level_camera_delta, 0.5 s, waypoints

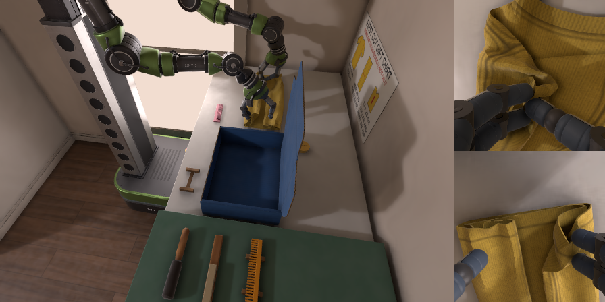R 115 681 762, 18 98 -3, -95 18 27, 71, tips 0 -45 145, 12 44 147, -12 44 147. L 163 697 1025, -34 94 5, 94 34 2, 0, tips 0 5 141, 12 -6 144, -12 -5 143. Base. Camera 730, -1 76 65, 100 2 0

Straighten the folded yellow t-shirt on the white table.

R541512486502500511501t500500500i500501500m500500500 L500500500t500485492i500513494m500512494 B500500500
